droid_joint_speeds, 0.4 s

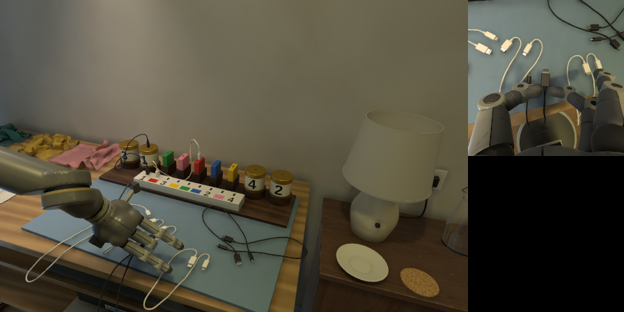R joints -73 91 -55 135 -15 -57 -149, 507 -10 68, 50 -19 -84, -24 -97 7, 9, tips 0 -19 158, 30 97 176, 0 14 161, -30 107 171. Torso joints 975. Base. Camera 34 -423 627, 84 30 -45, 36 -93 4

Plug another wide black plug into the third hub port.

[0.00, 0.00, 0.00, 0.00, 0.00, 0.00, 0.00, 1.00, 0.000, 0.000, 0.000, 0.000, 0.000, 0.000, 0.000, 0.000, 0.000, 0.000, 0.000, 0.000, 0.000, 0.000, 0.000, 0.000]
